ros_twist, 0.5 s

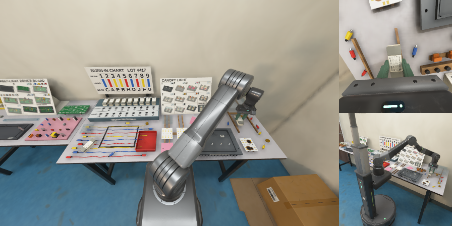R 497 -542 65, 0 0 -100, 11 99 0, 34. Base. Head 0 45. Camera -86 -4 709, 71 0 -71, 0 -100 0

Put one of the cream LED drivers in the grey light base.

twist: {linear: {x: -0.079, y: 0.194, z: 0.094}, angular: {x: -0.09, y: 0.00, z: 1.13}}
gripper: {position: 0.026}
cmd_vel: {linear: {x: 0.000, y: 0.000}, angular: {z: 0.000}}
head: {pan: 0.00, tilt: 0.00}
